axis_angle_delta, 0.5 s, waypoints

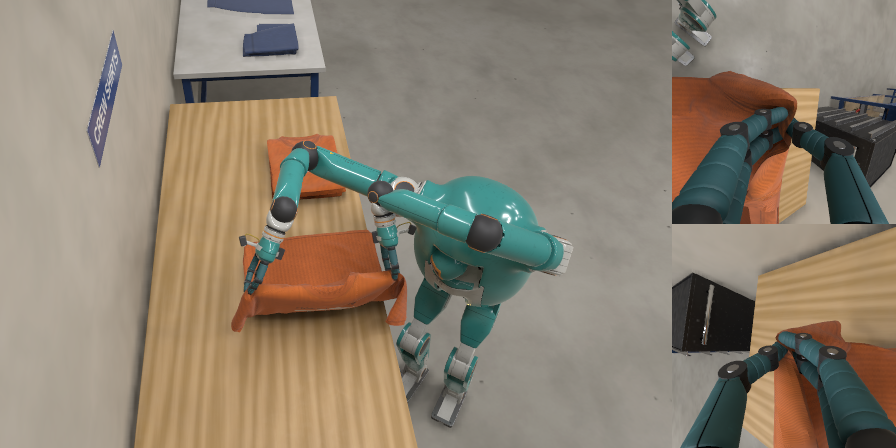R 597 -423 1080, 69 0 -72, -56 -64 -53, 0, tips 0 -4 145, 12 2 147, -12 4 147. L 341 -118 1085, 32 44 -84, 66 53 53, 0, tips 0 6 145, 12 -4 147, -12 -2 147. Base. Camera 1344 272 2375, -60 -35 -72, -53 85 3

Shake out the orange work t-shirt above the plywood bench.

right position: -0.7 -0.5 1.0; rotation: 0.65 -0.71 0.28 5.1; thumb: 0.0 2.9 -1.9; index: 0.0 -2.3 -1.4; middle: 0.0 -2.4 -1.4
left position: -0.7 -0.5 1.0; rotation: 0.77 -0.64 -0.04 6.0; thumb: 0.0 -2.8 -1.8; index: 0.0 2.4 -1.4; middle: 0.0 2.3 -1.4
base: 0.0 0.0 0.0
